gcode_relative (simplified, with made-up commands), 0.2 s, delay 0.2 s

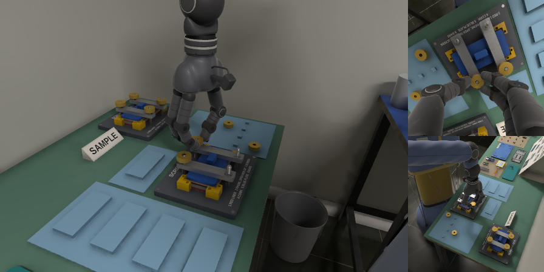R 551 100 871, 0 0 -100, -18 98 0, 17, tips 0 -21 177, 15 19 178, -15 19 177. Camera 114 341 1157, 75 -44 -50, -49 -87 4

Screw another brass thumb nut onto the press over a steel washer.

G91 G1 X-1.1 Y1.0 Z-0.2 A-0.1 B0.1 C-20.0 S2.3
